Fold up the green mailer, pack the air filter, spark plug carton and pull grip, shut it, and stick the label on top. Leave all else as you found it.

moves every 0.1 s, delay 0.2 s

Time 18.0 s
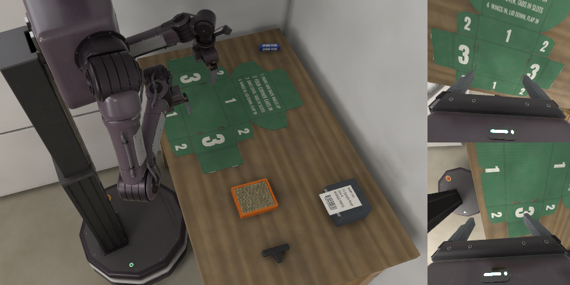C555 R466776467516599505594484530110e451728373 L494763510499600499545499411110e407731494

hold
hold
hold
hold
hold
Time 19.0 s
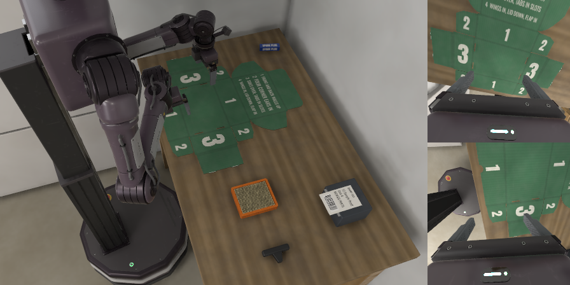C555 R465775465516599506594483530110e451728373 L493762507500600500545500411110e407731495

hold
hold
hold
hold
R498501501500500500482 L499503500
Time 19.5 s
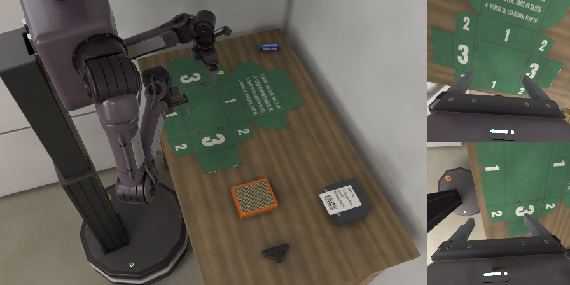C555 R465775465516599505594483530110e451728373 L493762508500600500545500411110e407731495

R494509504500500501500 L499521505501503498500
R488517508499500503463 L499540510501505497500
R485521510499500503500 L498549512501506496500
R485521510499500503460 L497550512502507495500
R486521510499500503467 L498550511502507495500
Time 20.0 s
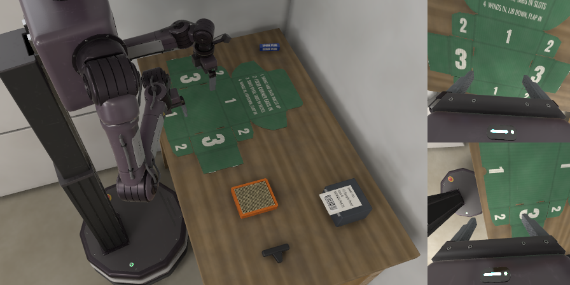C555 R463779467514599505594485530102e451728375 L493771510502600501542500409110e404732497

R485521510499500503463 L500548510502506496500
R485521509499500503500 L504543509501504497500
R486521509499500503474 L508535507501502498500
R486521510500500503500 L508526504
R486521509500500503477 L505518502
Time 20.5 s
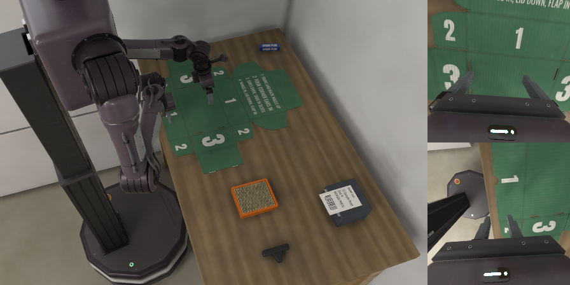C555 R454793473508600502595492530030e451730382 L494800516509600503531500405110e400732506

R486520509499500503500 L501514500
R486519508499500503500 L499511499
R492512505 L498511500
hold
L498511500500500501500
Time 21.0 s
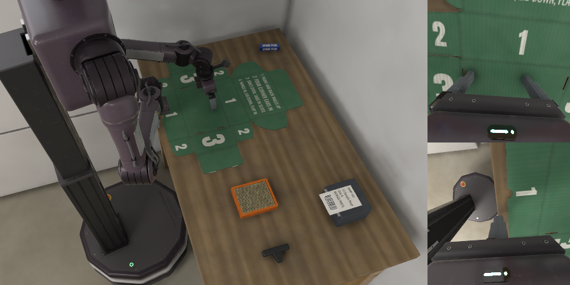C555 R446804478503600500595497530000e450732389 L496807517511599503530500405110e404731509

R501500500500500501500
hold
hold
hold
hold
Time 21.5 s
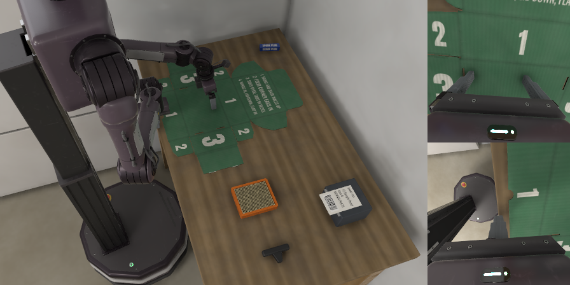C555 R447804478502600501595498530000e450732390 L496807517510599503530500405110e404731509

R502499500
R503500501
R502500501
hold
hold
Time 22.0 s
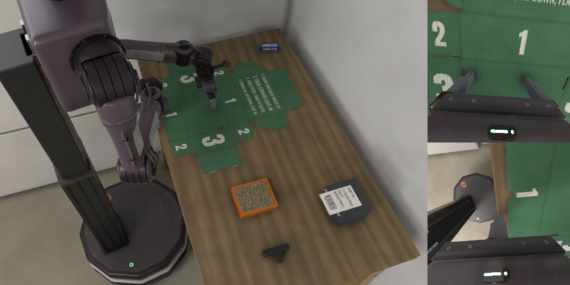C555 R447804478502600501595498530000e450732390 L496807517510599503530500405110e404732509

hold
hold
hold
hold
hold
hold
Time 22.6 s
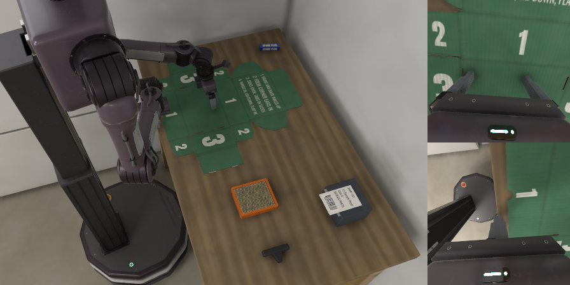C555 R447804478502600501595498530000e450732390 L496807517510599503530500405110e404732509

hold
R503504501
R504508501500500501500
R505510502500500502500
R504509502
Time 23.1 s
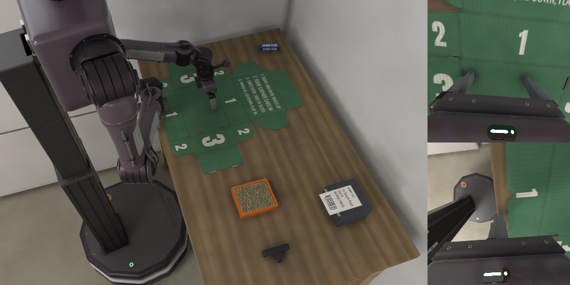C555 R448805478502600501595498530000e450732390 L496807517510599503530500405110e404732509

R506505502
R508502503
R510502503
R510501503
R509496503501500496500
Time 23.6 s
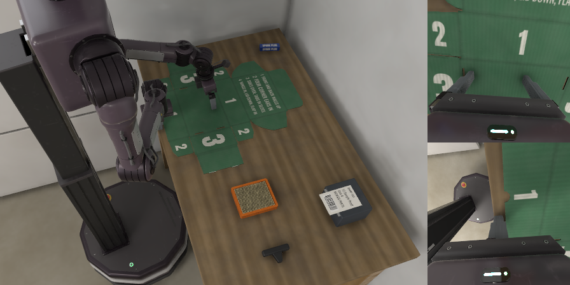C555 R449808479500600500595500531000e449732392 L496807517510599503530500405110e404731509

R508488503502501492500
R510481504504501488500
R512477505505500486500
R517477506505500486500
R521478508504500488500
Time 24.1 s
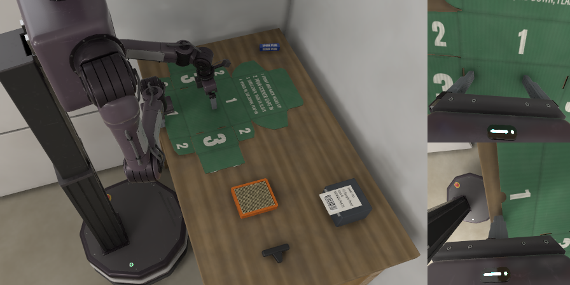C555 R452803480510599503595490530000e456731391 L497807517511599503530500405110e404732509

R527481510503501492500
R532484511502501495500
R538492512501500497500
R536497511501499498500
R535505511502500497500
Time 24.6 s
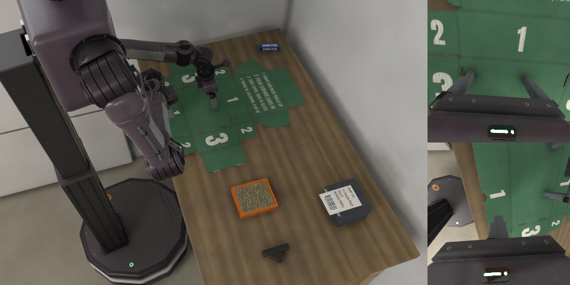C555 R463793483527596508592472529000e469728392 L497807517511599503530500405110e404731509

R533512510502500495500
R526516508501500497500
R517519505500500500500
R509519503499500502500
R506516502
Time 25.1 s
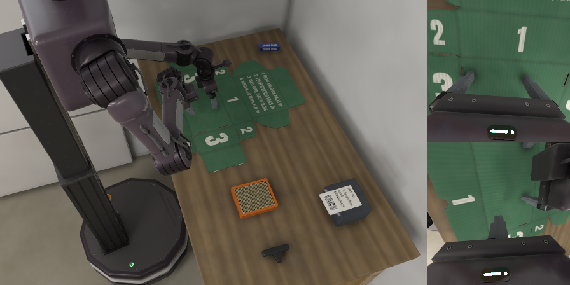C555 R482797489532594510590467528000e473727396 L497807517511599503530500405110e404731509

R502509501500500501500
hold
hold
hold
hold
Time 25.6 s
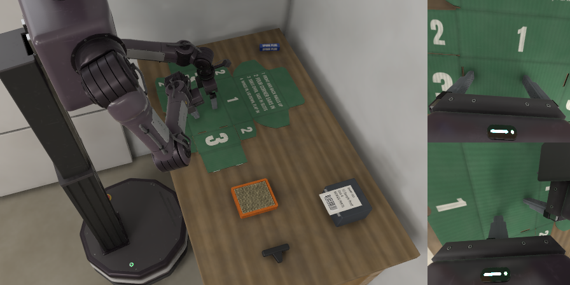C555 R485803490530595509591469529000e472728398 L497807517511599503530500405110e404731509

hold
R499500500
hold
R499500500
hold
hold
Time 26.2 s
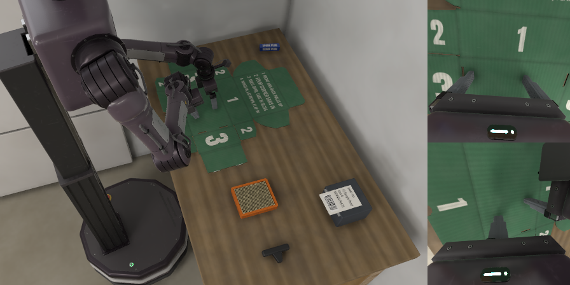C555 R484803490530595509591469529000e472728398 L497807517511599503530500405110e404731509

hold
hold
hold
hold
hold
